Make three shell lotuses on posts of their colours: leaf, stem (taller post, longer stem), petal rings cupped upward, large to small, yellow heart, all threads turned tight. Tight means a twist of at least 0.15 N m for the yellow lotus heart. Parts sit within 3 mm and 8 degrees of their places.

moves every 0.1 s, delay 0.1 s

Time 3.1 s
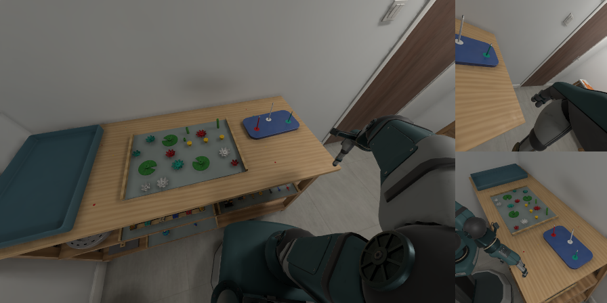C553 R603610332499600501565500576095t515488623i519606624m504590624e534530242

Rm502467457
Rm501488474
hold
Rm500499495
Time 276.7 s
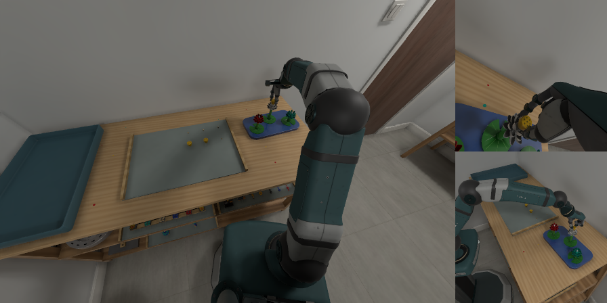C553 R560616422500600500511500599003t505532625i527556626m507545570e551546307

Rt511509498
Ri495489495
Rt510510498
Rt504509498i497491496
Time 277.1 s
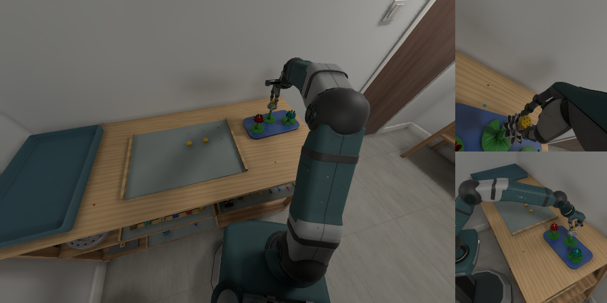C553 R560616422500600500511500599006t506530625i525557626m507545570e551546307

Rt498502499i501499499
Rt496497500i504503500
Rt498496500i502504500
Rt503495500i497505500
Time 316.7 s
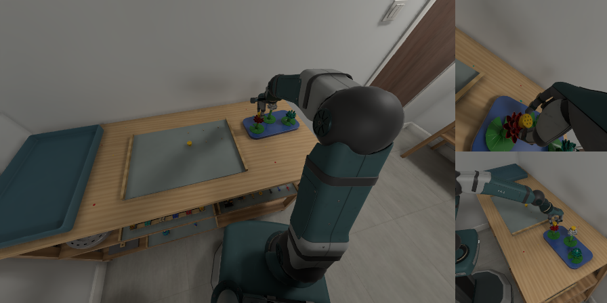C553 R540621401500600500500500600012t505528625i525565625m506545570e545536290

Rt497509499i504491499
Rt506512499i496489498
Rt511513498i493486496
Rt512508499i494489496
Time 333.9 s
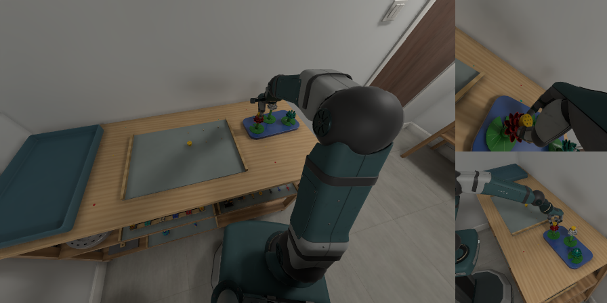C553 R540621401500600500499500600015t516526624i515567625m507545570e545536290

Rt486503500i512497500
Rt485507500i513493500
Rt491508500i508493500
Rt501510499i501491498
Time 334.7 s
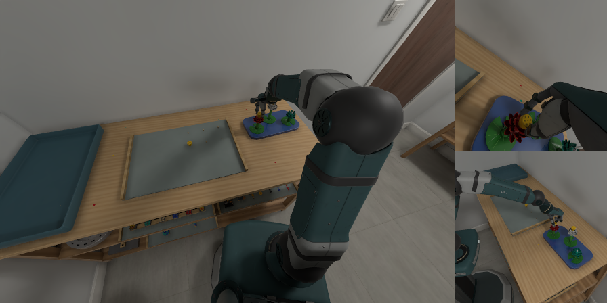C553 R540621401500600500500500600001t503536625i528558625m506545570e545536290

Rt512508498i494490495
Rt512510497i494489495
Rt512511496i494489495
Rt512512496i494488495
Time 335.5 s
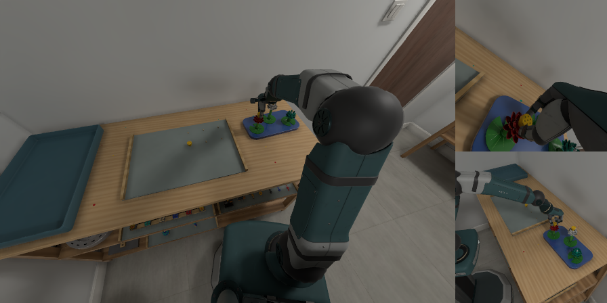C553 R540621401500600500499500600009t515530624i516562625m507545570e544536290

Rt503496500i499505500
Rt501496500
Rt495498500i504502500
Rt488501500i510499500
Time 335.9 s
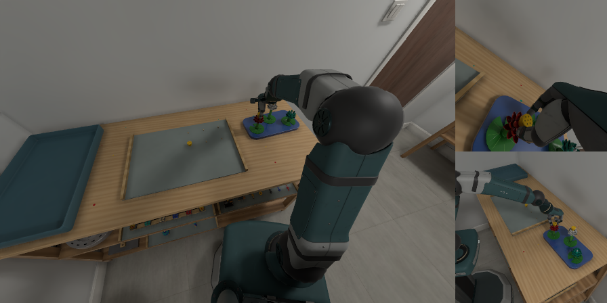C553 R540621401500600500499500600015t516526625i515567625m507545570e545536290

Rt485506500i514495500
Rt489508500i511493500
Rt497509500i504492499
Rt506512499i496488497
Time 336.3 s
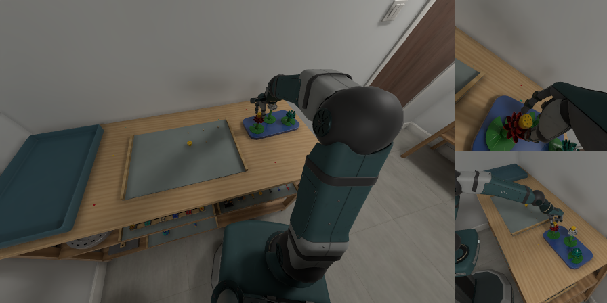C553 R540621401500600500500500600006t501532625i530561625m506545570e545536290

Rt511514498i493486496
Rt512508499i494489497
Ri494490496
Rt512508498i494490495
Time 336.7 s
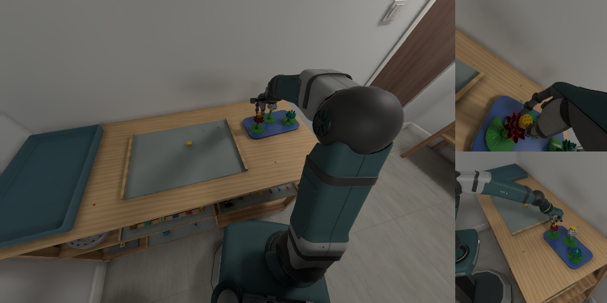C553 R540621401500600500500500600002t505535625i528558625m506545570e544536290

Rt511509497i493489495
Rt512511496
Rt512512496i494488495
Rt512513495i495488495
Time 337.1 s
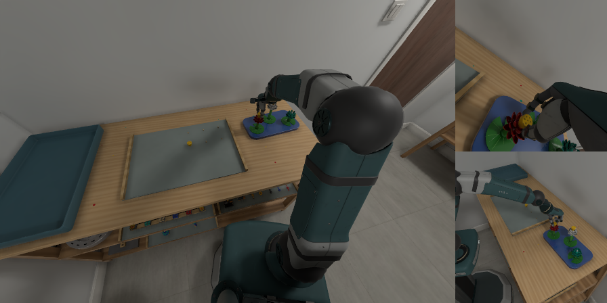C553 R540621401500600500499500600007t509531625i522561625m506545570e545536290

Ri496487495
Rt509515495
Rt503500500i498501500
Rt502497500i499504500
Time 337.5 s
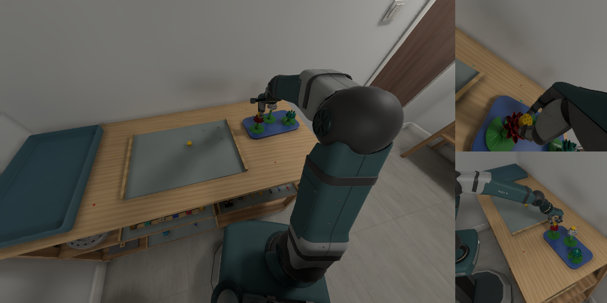C553 R540621401500600500499500600010t515529625i516563625m507545570e544536290

R500500500t501496500i499505500
Rt498497500i502503500
Rt491500500i508500500
Rt486504500i513496500
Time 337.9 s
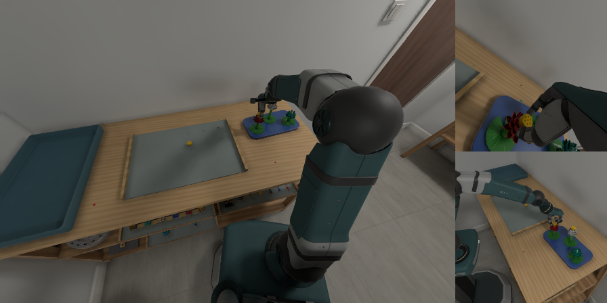C553 R540621401500600500500500600015t513526625i518567625m507545570e545536290

Rt486507500i513493500
Rt493508499i507492499
Rt502511499i498490498
Rt509514498i493487496
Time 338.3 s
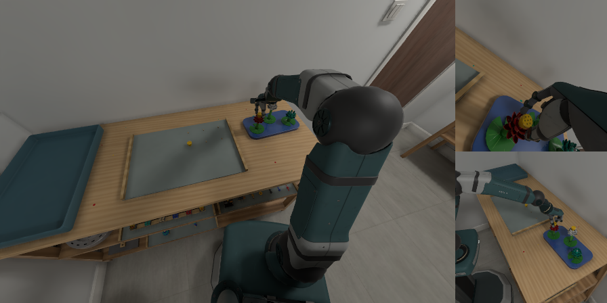C553 R540621401500600500500500600002t501535624i530558625m506545570e545536290

Rt511513498i493487496
Rt511508499i494490496
Rt512508499
Rt512508498i494489495
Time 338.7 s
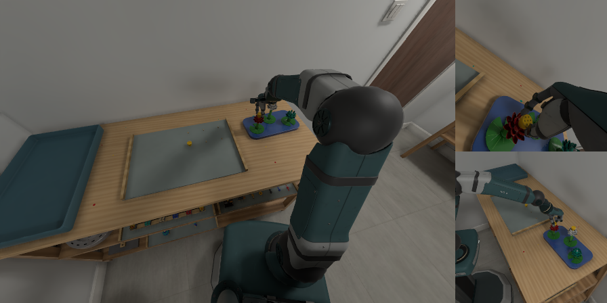C553 R540621402500600500500500600003t504535625i526559625m506545570e545536290

Rt512510497i494489495
Rt513511496i494488495
Ri494488495
Rt512514495
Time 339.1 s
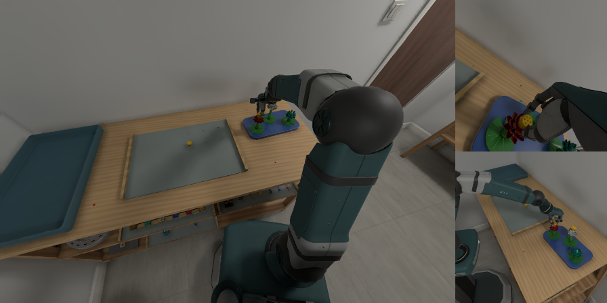C553 R540621402500600500499500600007t509531625i521562625m506545570e544536290

hold
Rt508516495
Rt503498500i498502500
Rt503495500i498505500
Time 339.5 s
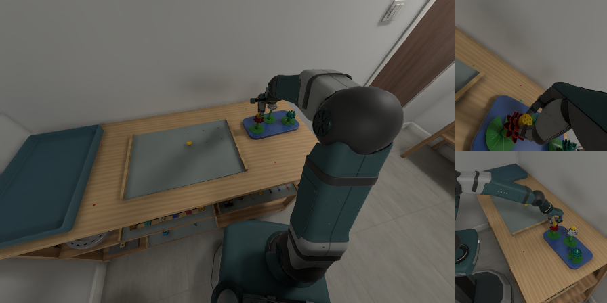C553 R540621401500600500499500600010t515529625i516563625m507545570e545536290

Rt500496500
Rt494498500i505502500
Rt487503500i511498500
Rt485506500i514494500
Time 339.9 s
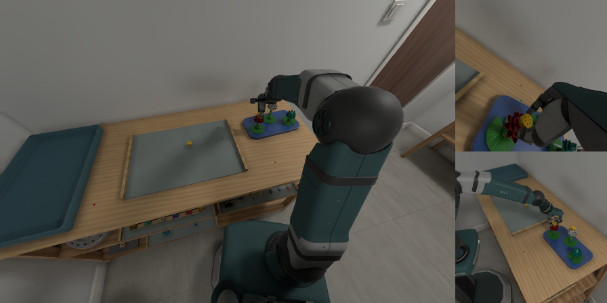C553 R540621401500600500499500600015t510526625i521567625m507545570e545536290

Rt490508500i510493500
Rt499510499i502491498
Rt507513499i495488497
Rt511514498i493486496
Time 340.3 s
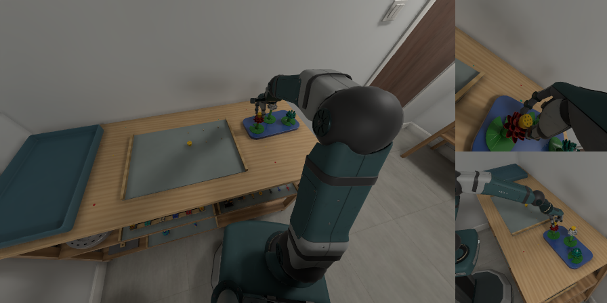C553 R540621401500600500500500600002t501535625i530559625m506545570e545536290

Rt512508499i494489497
Ri495490496
Ri495490496
R500501499t510507498
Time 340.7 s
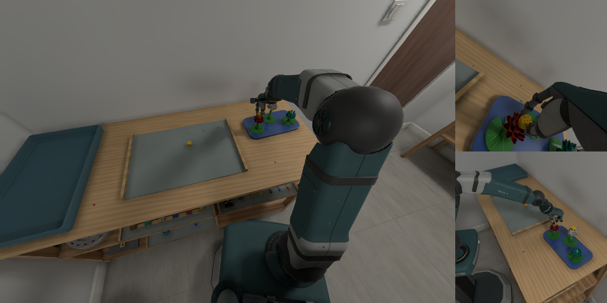C553 R540621402500600500500500600000t505537625i527559625m506545570e545536290

Ri495490496
Rt511508497i494489495
hold
Rt511510497i496489495
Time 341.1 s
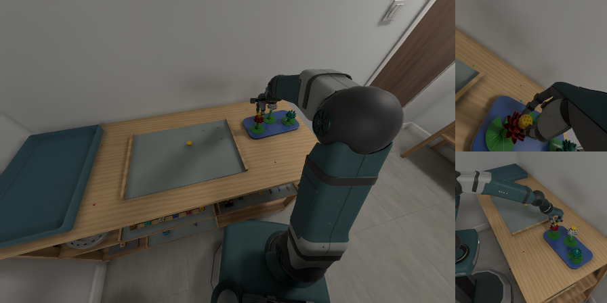C553 R540621402500600500500500600005t506533624i523561625m506545570e545536290

hold
Rt501498500i500501499
Rt500495500i502503500
Rt499495500i502504500
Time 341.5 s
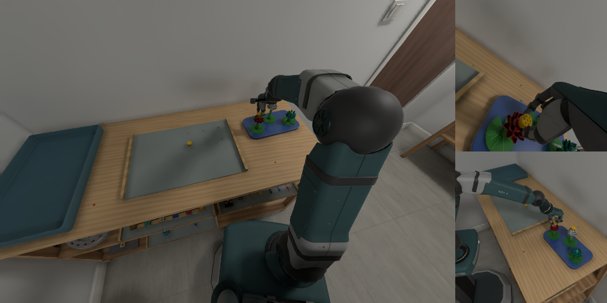C553 R540621401500600500500500600009t507530624i522564625m506545570e545536290

Rt497498500i503501500
Rt495501500i505498500
Rt493504500i506496500
Rt494505500i506496500
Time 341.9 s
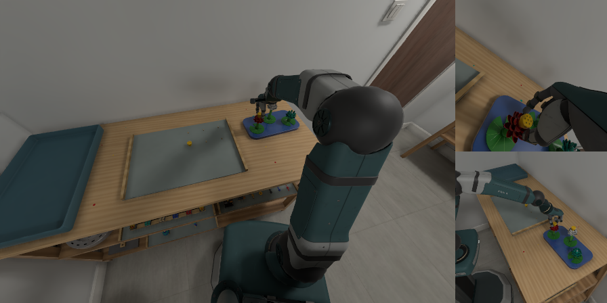C553 R540621401500600500500500600011t503529624i527564625m506545570e545536290

Rt499507500i501494499
Rt506510500i496490498
Rt511513498i493487496
Rt513508500
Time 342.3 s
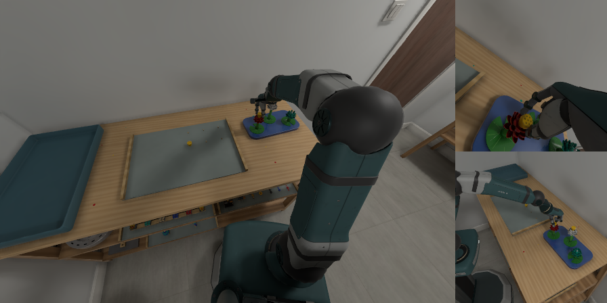C553 R540621401500600500500500600000t504538624i528558625m506545570e545536290

hold
Ri495490497
Rt509506499
hold
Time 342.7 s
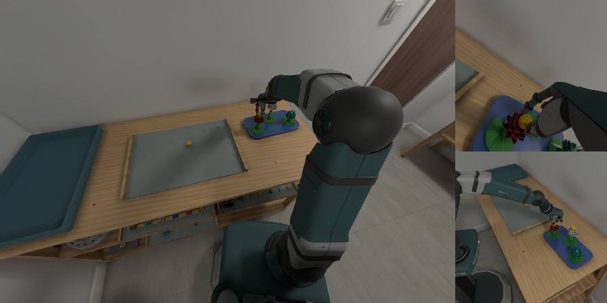C553 R540621402500600500500500600000t505537625i527559626m506545570e545536290

hold
hold
Rt510508499
hold
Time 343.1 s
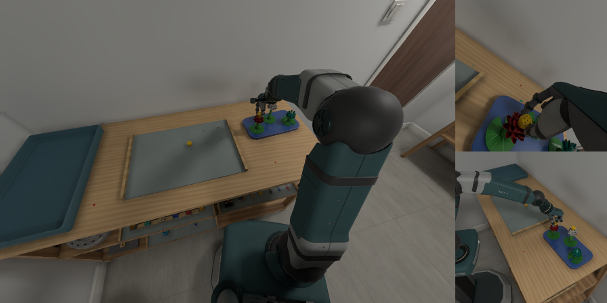C553 R540621402500600500500500600002t505535625i527559626m506545570e544536290

Rt507512498i495487495
Rt503507499i497492497
Rt498499500i501499499
Rt496496500i503502499
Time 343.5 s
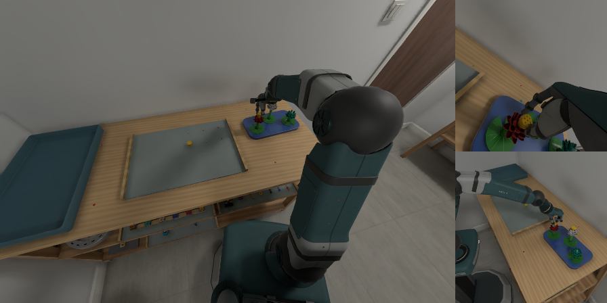C553 R540621401500600500500500600002t503535625i527559626m506545570e545536290

Rt500495500i501504500
Rt505493500i495506500
Rt511493500i490506500
Rt512495500i489504500
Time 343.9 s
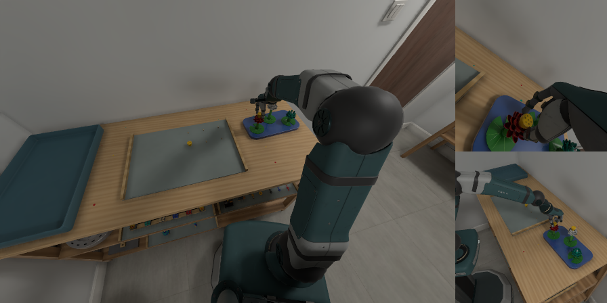C553 R540621401500600500500500600010t505529625i525565625m506545570e545536290

Rt499501500i501499500
Rt502500500i497501500m500499503
Rt503499499i497501500m500499504
Rt505504500i494501500m500499504
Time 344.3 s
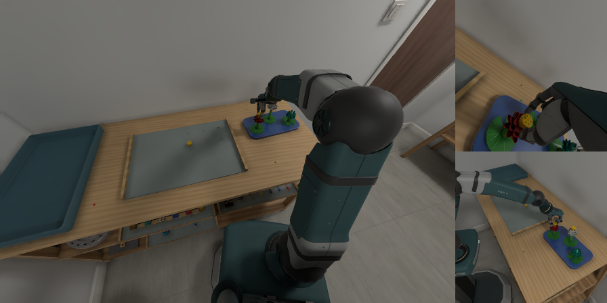C553 R540621401500600500500500600013t511527625i519567625m506544571e545536290

Rt503507500i497497500
Rt501505500i499496500
Rt501500499i500495500
Ri501495500
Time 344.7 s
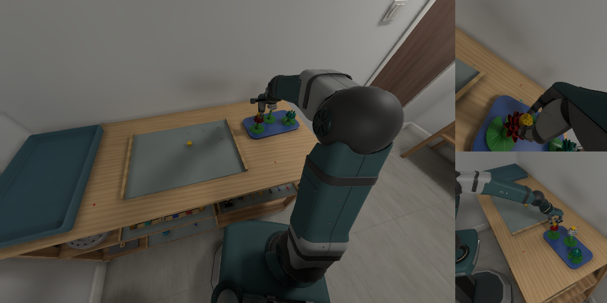C553 R540621401500600500500500600010t514529625i515565626m507543574e545536290

Rt501507499i500497499
Rt501513497i501493497m500500497
Rt502518496i502489496
Rm500500497
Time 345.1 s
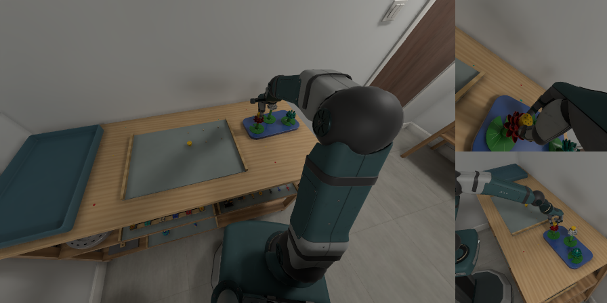C553 R540621401500600500500500600008t514530625i516564625m507544572e545536290

Ri502488497m500500497
Rt502515496m500500497
Rm500500497
hold
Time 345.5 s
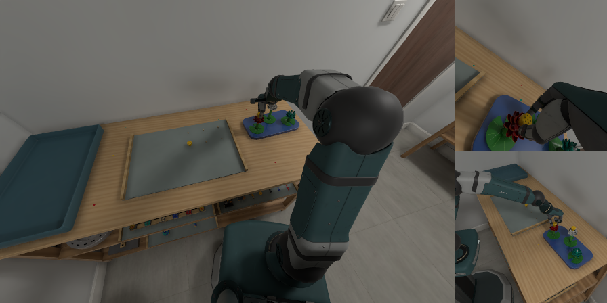C553 R540621401500600500500500600008t515531625i516564625m507544568e545536290

Rm500500497
hold
Rm500500497
hold
Rm500501498
hold
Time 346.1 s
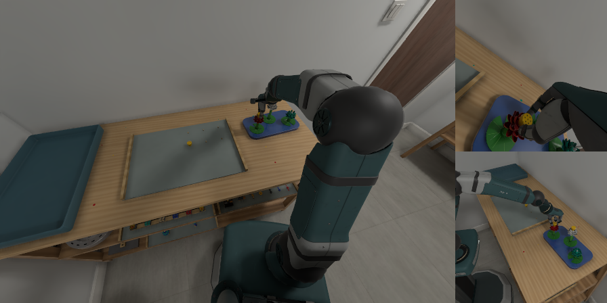C553 R540621401500600500500500600008t515531625i516564625m507545564e545536290

hold
Rt501511497i501490497m500500501
Rt500498500i500502500m500499502
Rt499495500i501505500m500499503
Rt495497500i505504500m500500503
Rt490501500i510500500m500500503
Rt487506500i513495500
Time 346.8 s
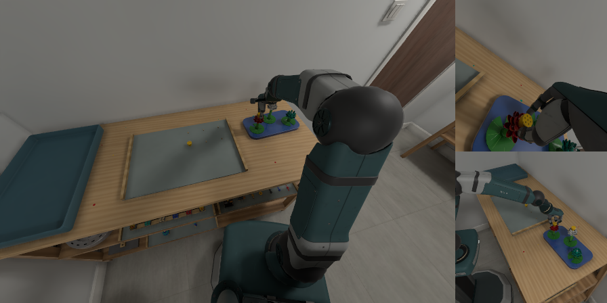C553 R540621401500600500500500600014t511527625i519568625m507544567e545536290

Rt489507500i511493500m500500502
Rt497509499i504491499
Rt506512499i496489498
Rt511514498i492486496m500500501
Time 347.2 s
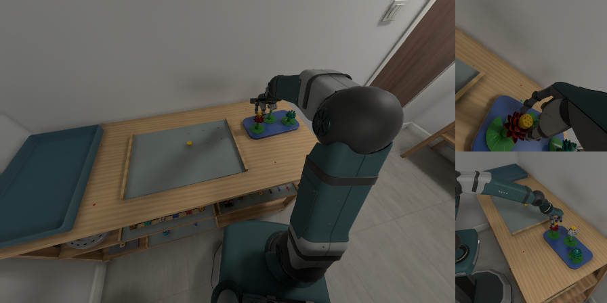C553 R540621401500600500500500600004t499533625i531561625m507544569e545536290

Rt512508500i493490497
Rt512507500
Rt512507499m500500501
Rt512509498i494490496
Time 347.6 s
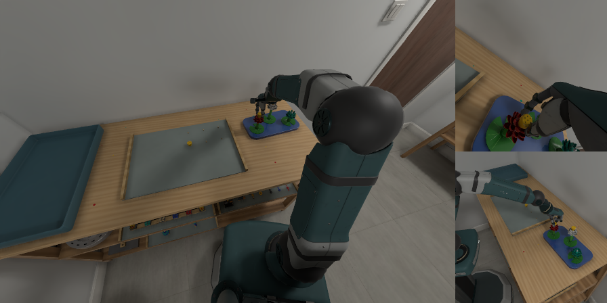C553 R540621401500600500499500600001t504536625i527559626m507544570e545536290

Rt513510497i494490495
Rt513511496i493489495
Rt513512496
Rt512514495i496487495
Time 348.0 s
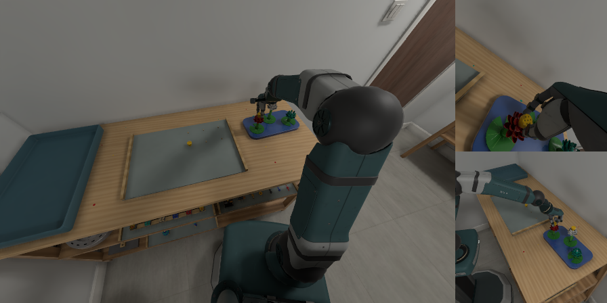C553 R540621401500600500499500600005t507533625i522562626m507544571e545536290

hold
Rt504500500i497501500
Rt503497500i498504500
Rt502496500i499505500
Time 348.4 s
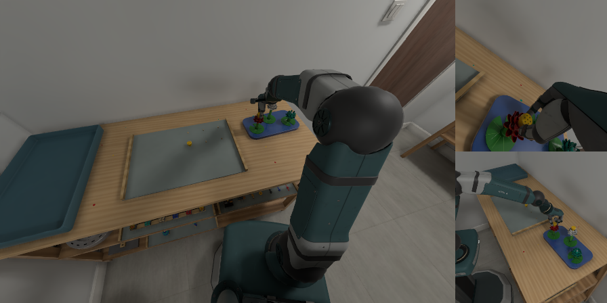C553 R540621401500600500499500600009t514530625i515564625m507544571e545536290

Rt499497500i502504500
Rt491500500i508501500
Rt486504500i513496500
Rt486508500i513493500
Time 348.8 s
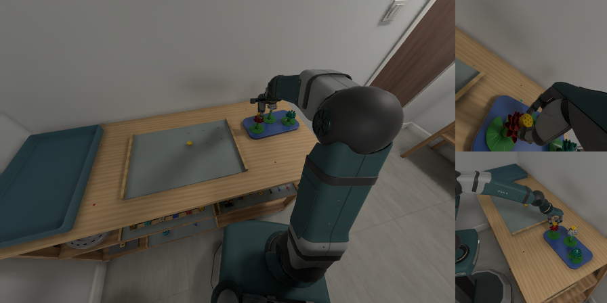C553 R540621401500600500499500600015t512526625i518568625m507544571e545536290

Rt493509499i508492499
Rt502511499i499490498
Rt510513499i494487497
Rt512513498i493487496
